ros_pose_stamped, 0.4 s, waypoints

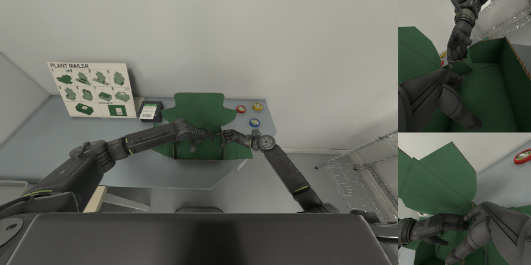R 461 -104 86, -17 97 -18, 93 10 -35, 54, tips 13 -11 103, 13 75 106, 5 36 62, -8 34 55, -18 33 50. L 459 -24 39, 1 -1 -100, -50 87 -1, 81, tips 12 7 104, 17 -89 104, 3 -91 106, -10 -90 102, -23 -88 86. Base. Head 0 56. Camera 123 -1 636, 56 0 -83, 0 -100 0
right_pose: {position: {x: 0.4605, y: -0.1039, z: 0.0858}, orientation: {x: -0.592, y: -0.489, z: -0.318, w: 0.557}}
right_gripper: {position: 0.0536}
right_thumb: {thumb_x: 0.0130, thumb_y: -0.0107, thumb_z: 0.1032}
right_index: {index_x: 0.0130, index_y: 0.0747, index_z: 0.1065}
right_middle: {middle_x: 0.0052, middle_y: 0.0363, middle_z: 0.0621}
right_ring: {ring_x: -0.0085, ring_y: 0.0339, ring_z: 0.0554}
right_little: {little_x: -0.0182, little_y: 0.0330, little_z: 0.0500}
left_pose: {position: {x: 0.4587, y: -0.0235, z: 0.0391}, orientation: {x: -0.258, y: 0.966, z: -0.004, w: 0.002}}
left_gripper: {position: 0.0806}
left_thumb: {thumb_x: 0.0117, thumb_y: 0.0065, thumb_z: 0.1036}
left_index: {index_x: 0.0173, index_y: -0.0891, index_z: 0.1039}
left_middle: {middle_x: 0.0029, middle_y: -0.0912, middle_z: 0.1061}
left_ring: {ring_x: -0.0105, ring_y: -0.0899, ring_z: 0.1022}
left_little: {little_x: -0.0233, little_y: -0.0878, little_z: 0.0857}
base: {forward: 0.0000, left: 0.0000, turn_left: 0.000}
head: {pan: 0.001, tilt: 0.977}

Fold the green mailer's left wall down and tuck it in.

right_pose: {position: {x: 0.4614, y: -0.1049, z: 0.0817}, orientation: {x: -0.594, y: -0.485, z: -0.314, w: 0.560}}
right_gripper: {position: 0.0585}
right_thumb: {thumb_x: 0.0126, thumb_y: -0.0101, thumb_z: 0.1031}
right_index: {index_x: 0.0089, index_y: 0.0851, index_z: 0.1035}
right_middle: {middle_x: 0.0047, middle_y: 0.0360, middle_z: 0.0633}
right_ring: {ring_x: -0.0085, ring_y: 0.0342, ring_z: 0.0553}
right_little: {little_x: -0.0180, little_y: 0.0330, little_z: 0.0501}
left_pose: {position: {x: 0.4194, y: 0.0446, z: 0.0959}, orientation: {x: -0.284, y: 0.959, z: 0.000, w: -0.003}}
left_thumb: {thumb_x: 0.0127, thumb_y: 0.0105, thumb_z: 0.1026}
left_index: {index_x: 0.0168, index_y: -0.0893, index_z: 0.1039}
left_middle: {middle_x: 0.0029, middle_y: -0.0901, middle_z: 0.1051}
left_ring: {ring_x: -0.0105, ring_y: -0.0900, ring_z: 0.1021}
left_little: {little_x: -0.0232, little_y: -0.0880, little_z: 0.0859}
base: {forward: 0.0000, left: 0.0000, turn_left: 0.001}
